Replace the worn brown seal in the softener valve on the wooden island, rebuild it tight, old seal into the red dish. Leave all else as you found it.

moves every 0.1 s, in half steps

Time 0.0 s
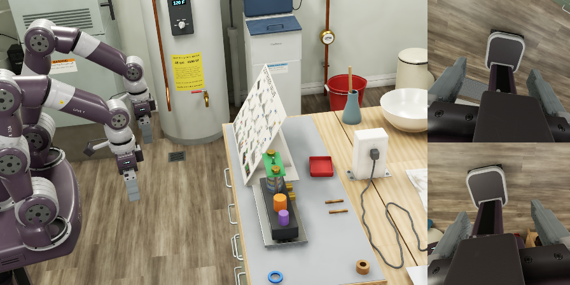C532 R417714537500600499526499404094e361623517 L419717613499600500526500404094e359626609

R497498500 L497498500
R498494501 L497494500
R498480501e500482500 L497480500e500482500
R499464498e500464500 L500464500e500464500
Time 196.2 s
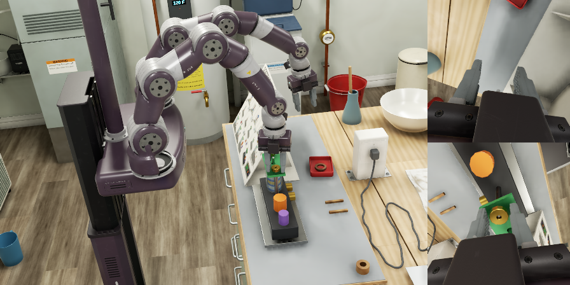C532 R520738578500600500401500511034e478625568 L557734664511599501403511478051e489645658

R499498498500386500500
R499498498500384500500
R497498500500386500500
R497498500500386500500
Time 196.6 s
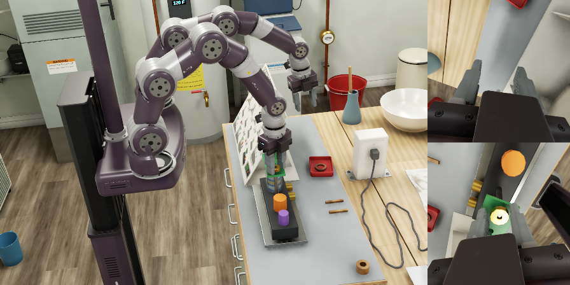C532 R520738578500600500425500434034e478625568 L557734664511599501403511478051e489645658

R497498500500386500500
R499500498500386500500
R499500498499386498500
R497498500499386498500
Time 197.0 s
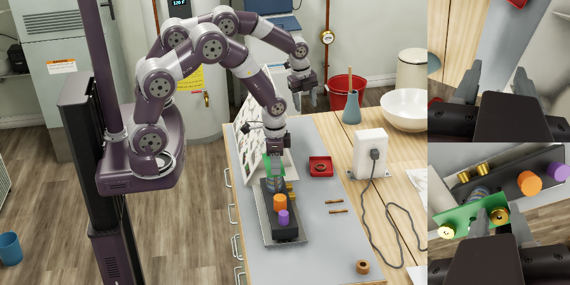C532 R520738578500600500488500401034e478626568 L557734664511599501403511478051e489645658

R497498500499388498500
R497498500500388500500
R497498500500386500500
R499498498499386498500
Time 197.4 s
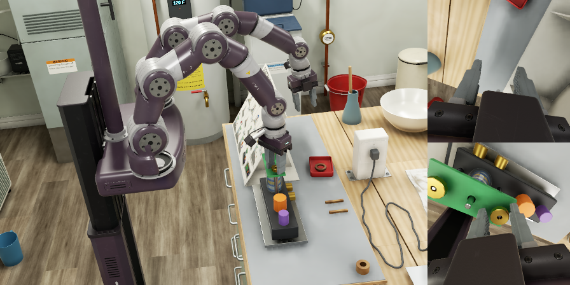C532 R520738578500600501573500431034e478625568 L557734664511599501403511478051e489645658

R499500498499386498500
R497500500499386498500
R497498500499386498500
R497498500499386498500
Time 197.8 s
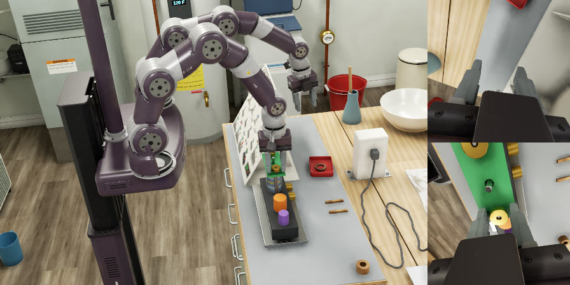C532 R520738578500600500600500507034e478625568 L557734664511599501403511478051e489645658

R497498500499386498500
R499498498500386500500
R499498498500386500500
R499498498499386498500
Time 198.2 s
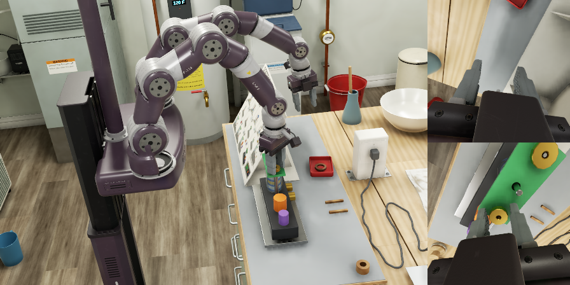C532 R520738578500600500561500579034e478626568 L557734664511599501403511478051e489645658

R497498500499394498500
R497498500499430498500
R497500500500470500488
R497500500500496500500
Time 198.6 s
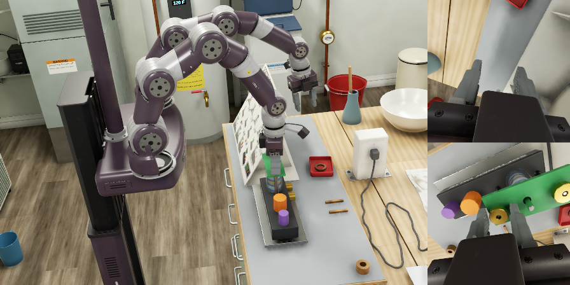C532 R520738578500600500514500599034e478626568 L557734664511599501403511478051e489645658

R499498498500514500500
R497498500502552499500
R497498500502590499500
R497498500501612502496
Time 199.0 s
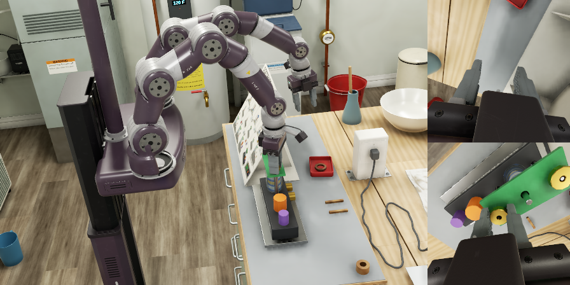C532 R520738577501600500546500589026e478625568 L557734664511599501403511478051e489645658

R497498500501616502500
R497498500500616500500
R497498500500614500500
R497498500501614502500
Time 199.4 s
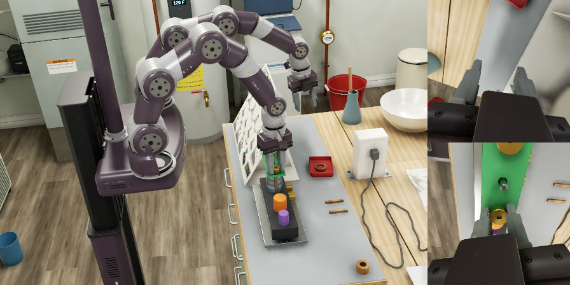C532 R520738577500600500594500535026e478625568 L557734664511599501403511478051e489645658

R497498500501614502500
R497498500503616500500
R497498500503616500500
R497498500501616502500
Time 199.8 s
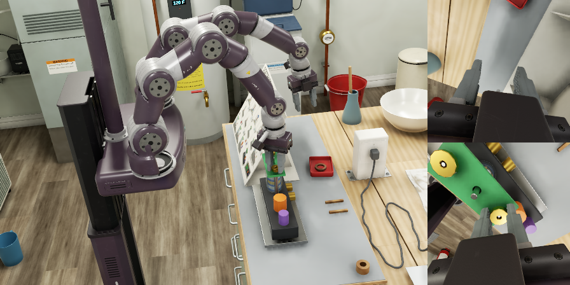C532 R520738577501600500583500444026e478625568 L557734664511599501403511478051e489645658

R497498500501614502500
R497498500501614502500
R497498500501614502500
R497498500503614500500
